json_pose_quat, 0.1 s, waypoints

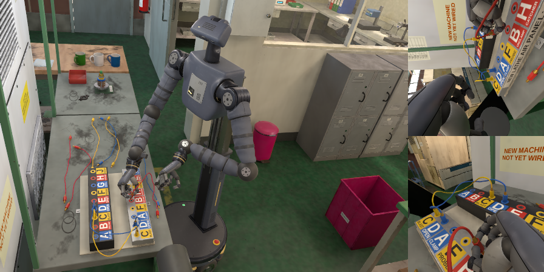R 525 131 60, -3 70 -72, 99 12 8, 1, tips 17 35 105, 18 57 108, 6 46 62, -10 44 55, -22 43 50. L 411 260 159, 24 73 -64, -95 31 0, 23, tips 17 -21 107, 17 -73 107, 6 -43 74, -10 -40 66, -21 -39 60. Base. Camera 1097 1164 1237, -57 -61 -55, -79 60 14
{"right": {"position": [0.525, 0.131, 0.060], "rotation": [0.255, -0.604, -0.703, -0.276], "gripper": 0.001, "thumb": [0.017, 0.035, 0.105], "index": [0.018, 0.057, 0.108], "middle": [0.006, 0.046, 0.062], "ring": [-0.010, 0.044, 0.055], "little": [-0.022, 0.043, 0.050]}, "left": {"position": [0.411, 0.260, 0.159], "rotation": [0.343, -0.533, 0.734, 0.246], "gripper": 0.023, "thumb": [0.017, -0.021, 0.107], "index": [0.017, -0.073, 0.107], "middle": [0.006, -0.043, 0.074], "ring": [-0.010, -0.040, 0.066], "little": [-0.021, -0.039, 0.060]}, "base": [0.000, 0.000, 0.000]}

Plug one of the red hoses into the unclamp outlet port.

{"right": {"position": [0.524, 0.134, 0.046], "rotation": [0.254, -0.598, -0.702, -0.291], "thumb": [0.018, 0.045, 0.100], "index": [0.020, 0.047, 0.102], "middle": [0.006, 0.045, 0.062], "ring": [-0.010, 0.044, 0.056], "little": [-0.022, 0.042, 0.051]}, "left": {"position": [0.411, 0.260, 0.160], "rotation": [0.342, -0.534, 0.734, 0.244], "gripper": 0.022, "thumb": [0.017, -0.020, 0.106], "middle": [0.006, -0.043, 0.073], "ring": [-0.010, -0.041, 0.065]}}
